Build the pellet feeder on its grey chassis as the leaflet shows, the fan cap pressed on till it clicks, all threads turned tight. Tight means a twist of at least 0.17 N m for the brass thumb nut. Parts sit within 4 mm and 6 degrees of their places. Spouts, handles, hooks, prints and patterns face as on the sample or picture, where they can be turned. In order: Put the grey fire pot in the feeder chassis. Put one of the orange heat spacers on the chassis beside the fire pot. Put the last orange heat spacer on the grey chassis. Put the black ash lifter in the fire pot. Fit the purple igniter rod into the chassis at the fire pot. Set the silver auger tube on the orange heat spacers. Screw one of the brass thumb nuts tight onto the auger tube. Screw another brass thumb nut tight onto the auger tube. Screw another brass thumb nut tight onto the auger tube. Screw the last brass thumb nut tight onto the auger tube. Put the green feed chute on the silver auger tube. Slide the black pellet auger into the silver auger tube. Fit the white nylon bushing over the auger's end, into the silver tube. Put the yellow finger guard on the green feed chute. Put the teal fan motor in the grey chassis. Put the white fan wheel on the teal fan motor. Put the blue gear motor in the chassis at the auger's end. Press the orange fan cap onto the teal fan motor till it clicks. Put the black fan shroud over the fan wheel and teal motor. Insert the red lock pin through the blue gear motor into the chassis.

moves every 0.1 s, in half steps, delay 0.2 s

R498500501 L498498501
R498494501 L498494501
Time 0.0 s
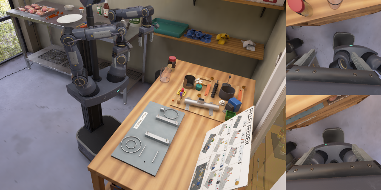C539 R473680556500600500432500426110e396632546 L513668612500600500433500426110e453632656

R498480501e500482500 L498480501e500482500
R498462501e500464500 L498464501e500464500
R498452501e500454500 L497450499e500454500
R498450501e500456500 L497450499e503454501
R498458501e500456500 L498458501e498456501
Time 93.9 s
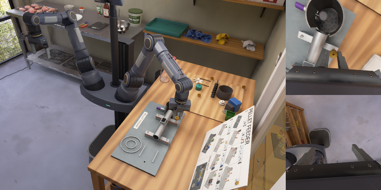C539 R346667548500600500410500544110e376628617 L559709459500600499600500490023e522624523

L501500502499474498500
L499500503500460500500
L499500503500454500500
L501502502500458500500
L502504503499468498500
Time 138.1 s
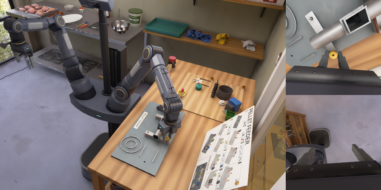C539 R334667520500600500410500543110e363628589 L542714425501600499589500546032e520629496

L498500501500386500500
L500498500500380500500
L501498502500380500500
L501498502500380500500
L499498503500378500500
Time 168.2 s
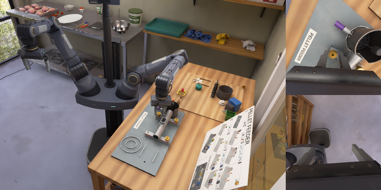C539 R357667505500600500400500507110e358628581 L534714471500600500600500506032e567657543

L498498501500380500500e465454508
L499498503500382500500
L498498501500380500500
L498498501500380500500e461460504
L498498501500380500500
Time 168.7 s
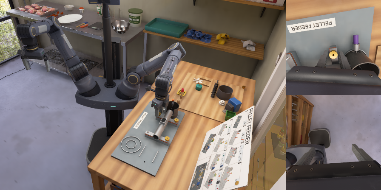C539 R357667505500600500400500507110e358628581 L534714471501600500555499584032e559646545

L501498502500380500500
L501498502500380500500e464468502
L501498502500382500500
L501500502500380500500
L501498502500380500500e474482499
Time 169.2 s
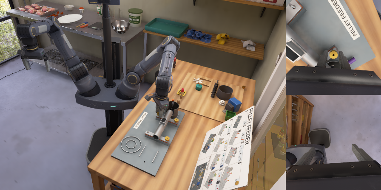C539 R357667505500600500400500507110e358629581 L534714471500600501454499589032e549637545

L498498501500380500500
L499498503500380500500
L501500502500382500500
L501500502500382500500e487492501
L501500502500380500500
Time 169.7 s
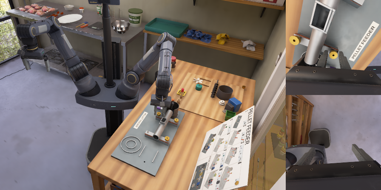C539 R357667505500600500400500507110e358628581 L534714471500600500400500503032e541631545

L499498503500380500500
L499498503500380500500
L499498503500380500500
L499498503500380500500e494496501
L499498503500382500500
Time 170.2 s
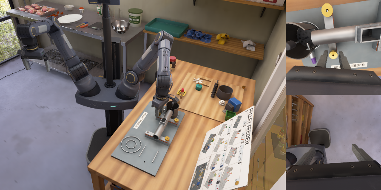C539 R357667505500600500400500507110e358629581 L534714471500600500448500415032e537629545

L502500503500382500483
L501500502500380500500
L499500503500386500500
L499498503500426500500
hold
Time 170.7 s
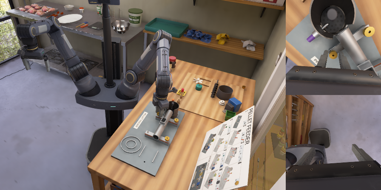C539 R357667505500600500400500507110e358629581 L534714471500600500548500412032e535628545

hold
L501498502500500500500
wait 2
L501498502500546500500
L501498502500594500500e510504501
L501498502500616500500
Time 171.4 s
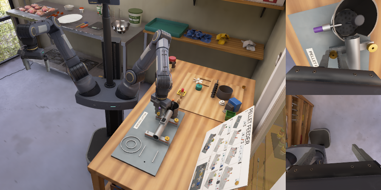C539 R357667505500600500400500507110e358629581 L534714471500600500574500433024e534628545

L501498502500616500500
L501498502500620500500
L501498502498622501500e513508502
L501498502498620501500
L501498502500620500500
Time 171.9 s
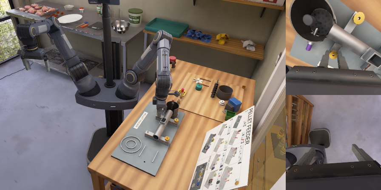C539 R357667505500600500400500507110e358628581 L534715471500600500490500400024e536628545

L501498502500620500500
L501498502500620500500e516510500
L501498502500618500500
L501498502500620500500
L501498502500618500500e522512502
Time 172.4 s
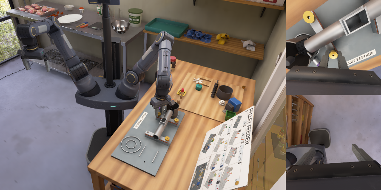C539 R357667505500600500400500507110e358629581 L534715471500600500409500459024e540631545

L501498502500620500500
L501498502500620500500
L501498502500618500500e528522500
L501498502500620500500
L501498502500620500500
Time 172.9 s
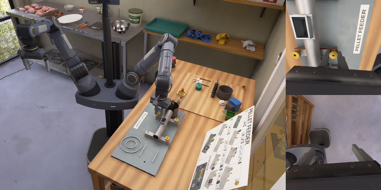C539 R357667505500600500400500507110e358628581 L534715471500600501420500560024e545634545

L501498502500620500500e538532499
L501498502500620500500
L501498502500620500500
L501498502500620500500e541544495
L501498502500620500500
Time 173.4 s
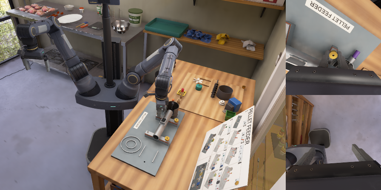C539 R357667505500600500400500507110e358628581 L534715471501600500512500599024e554641545

L501498502500618500500
L501498502500618500500
L501498502500612500500e534550488
L501498502500572500500
L500498504500530500500
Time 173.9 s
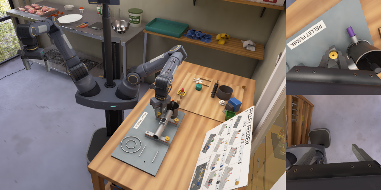C539 R357667505500600500400500507110e358629581 L534715471501600500592499538024e563652544

L500498504
hold
L500498504502500499510
L500498504502500499508
hold
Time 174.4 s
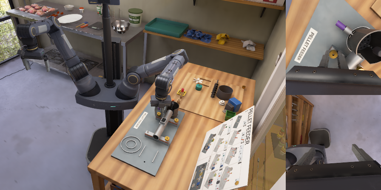C539 R357667505500600500400500507110e358629581 L534715471500600499600500507024e566657543

hold
hold
hold
L498500501500492500500
L499498503500456500500
L499498503500416500500
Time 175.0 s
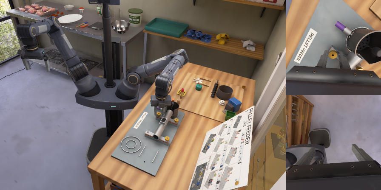C539 R357667505500600500400500507110e358629581 L534715472501600500600499507032e566657543

L499498503500394500500
L498498501500388500500e468458509
L498498501500390500500
L498498501500388500484
L498498501500388500500e463460504
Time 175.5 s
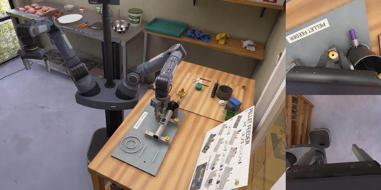C539 R357667505500600500400500507110e358629581 L534715472500600501573499568032e560648545

L499498503500398500500
L501500502500432500500
hold
L501500502500494500500
hold
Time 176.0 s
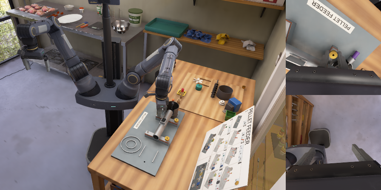C539 R357667505500600500400500507110e358628581 L534715471500600501495499600024e552639545

hold
L501500502500500500490
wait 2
L501500502500550500500e520518498
L501500502500590500500
L501500502500574500500
L501500502499534498500
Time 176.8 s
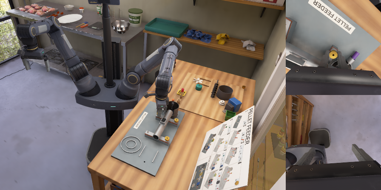C539 R357667505500600500400500507110e358628581 L534715471500600501504499600023e553640545

hold
hold
hold
hold
L501500502500552500500e521524497
L501500502500592500500
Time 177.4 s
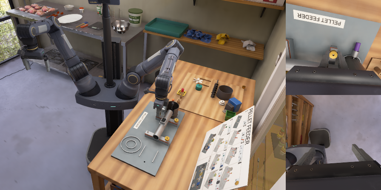C539 R357667505500600500400500507110e358628581 L534715471501600500535499594022e556643545

L501500502500580500500
L499500503500536500490
L497500504500510500490
hold
hold
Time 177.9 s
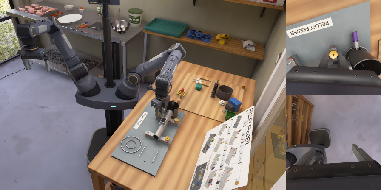C539 R357667505500600500400500507110e358628581 L534715471501600500572499569024e560648544

hold
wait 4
L500500504500550500500
L500500504500592500500e530542492
L500500504500576500500
L501500502500530500500
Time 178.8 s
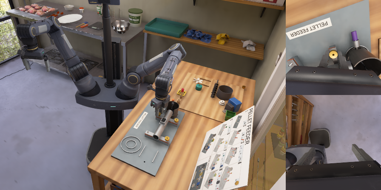C539 R357667505500600500400500507110e358629581 L534715471501600500580499560024e561649544

hold
hold
L501500502500528500500
L502500503500554500500
L500500504500546500500
